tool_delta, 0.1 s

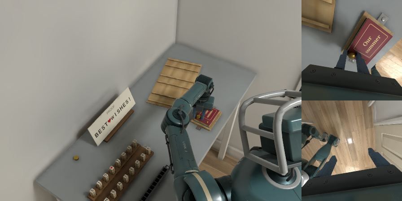R 575 1013 826, 0 100 0, 56 0 83, 95. L 219 1113 973, -1 100 -1, 96 0 -27, 28. Base. Camera 1155, 0 72 69, 100 0 0

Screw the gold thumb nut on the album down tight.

L500500500500500500472 B500500500
